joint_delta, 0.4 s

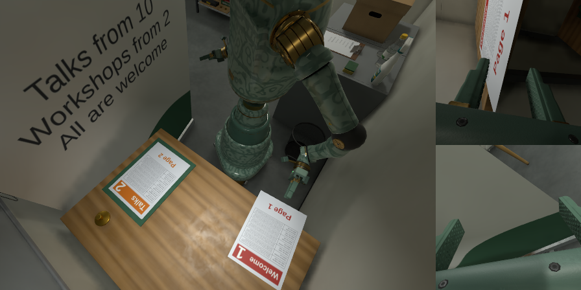R joints -39 54 -42 108 83 87 146, 161 -410 35, 79 -41 -45, -61 -59 -53, 110. L joints -33 51 -57 78 -32 -111 -67, 55 530 7, 72 65 -25, -19 -17 -97, 44. Torso joints 398. Base. Camera 419 674 861, -15 -48 -87, -96 29 1

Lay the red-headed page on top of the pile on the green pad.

L527527497499505540484500 B500500500
